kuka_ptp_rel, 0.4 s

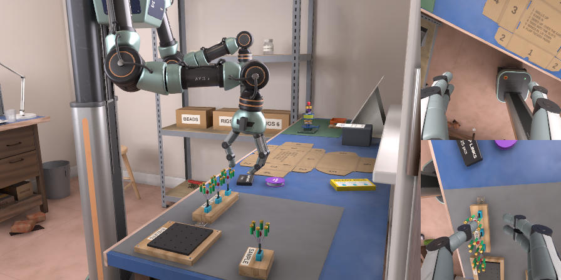R joints 2 20 90 23 -98 23, 400 -347 105, -12 5 -99, 91 -39 -13, 43, tips 0 -32 146, 12 29 147, -12 29 147. L joints 3 18 110 19 -112 96, 421 312 209, 0 0 -100, 0 -100 0, 126, tips 0 75 145, 12 -74 147, -12 -74 147. Torso joints 830. Base. Camera 383 -1301 389, -7 97 -22, 100 6 -3

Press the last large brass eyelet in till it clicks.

R: PTP_REL {A1 -0.53, A2 -1.50, A3 -2.09, A4 -1.54, A5 2.38, A6 -0.81}
R: GRIP(42.7)
R: SET_thumb({thumb_x 0.0, thumb_y 2.0, thumb_z 0.0})
L: PTP_REL {A1 0.25, A2 -0.43, A3 -0.28, A4 -0.53, A5 -0.12, A6 -0.26}
